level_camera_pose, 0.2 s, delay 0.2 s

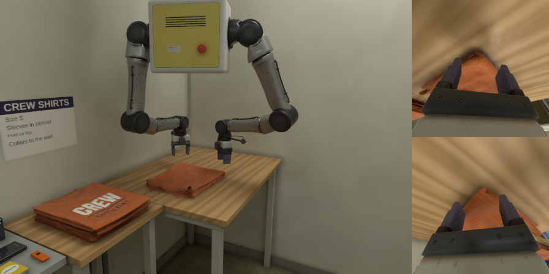R 97 428 1420, 0 100 0, 31 0 -95, 70. L -139 428 1540, 0 100 0, 95 0 31, 70. Base. Camera 1302, 0 21 98, 100 -1 0
R524607605500600500531500405070 L465607635500600500595500531070 B500500500

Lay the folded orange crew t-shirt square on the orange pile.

R523606608496600492522493403062 L469606636496600492592507539062
